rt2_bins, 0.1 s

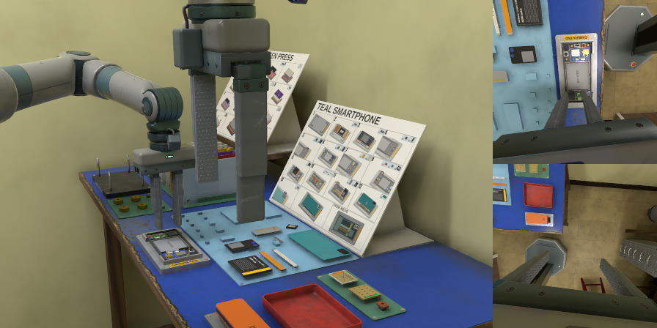R 389 -349 1119, 0 0 -100, 0 -100 0, 128. L 459 290 853, -1 0 -100, -98 -18 1, 32. Base. Camera 220 -871 1285, 33 91 -25, 94 -35 -2

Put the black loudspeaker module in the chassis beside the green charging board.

0 128 128 128 128 128 128 0 146 126 128 128 128 137 190 128 128 128
